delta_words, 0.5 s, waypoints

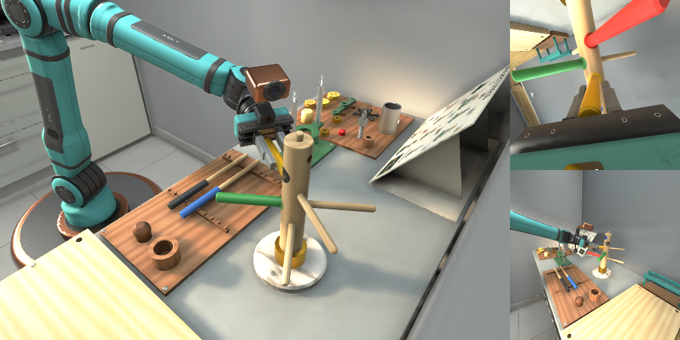R 39 366 506, 32 22 -92, 95 0 32, 28. Camera 580, -1 61 79, 100 2 0

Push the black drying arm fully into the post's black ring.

R left 23 up 27 away 37 tipaway 2 ccw 7 tipleft 1
